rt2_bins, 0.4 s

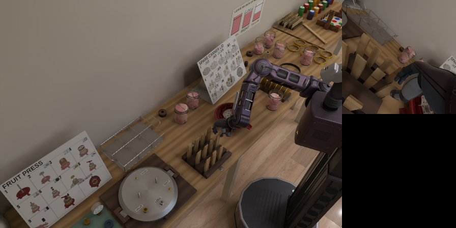R 477 55 140, 0 0 -100, 92 -38 0, 20, tips 13 23 105, 20 55 105, 6 56 106, -8 33 55, -18 33 50. Base. Camera 341 1029 1331, 26 -62 -74, -92 -39 0

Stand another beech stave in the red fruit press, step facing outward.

0 129 128 121 128 128 128 191 128 128 128 128 128 128 128 128 128 128 128 128 128 128 128 128 128 128
